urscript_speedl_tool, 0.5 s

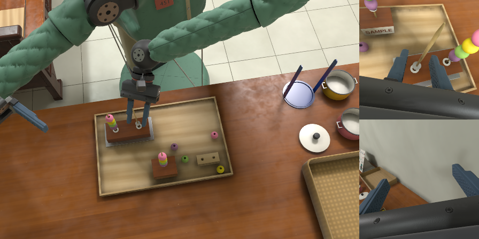R -297 560 191, 83 7 -56, -55 -14 -83, 110. L -145 955 419, -18 65 -74, -97 0 23, 38. Camera 1048, -1 91 40, 100 1 0

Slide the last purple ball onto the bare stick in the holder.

speedl(in_tool([0.000, 0.000, 0.000, 0.00, 0.00, 0.00]), a=5) # right
rq_move(0) # right
speedl(in_tool([-0.045, -0.013, -0.050, 0.04, 0.00, -0.03]), a=5) # left
rq_move(168) # left
